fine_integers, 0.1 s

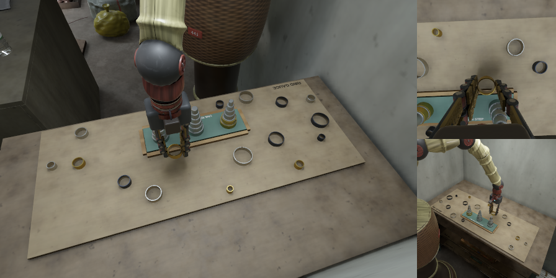R 636 208 92, 1 0 -100, 73 -68 1, 38. Camera 887 446 635, -50 -27 -83, -51 86 3
63590,20825,9216,28766,12556,229,3802

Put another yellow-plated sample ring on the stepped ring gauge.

59575,22083,12422,28783,12564,97,2947
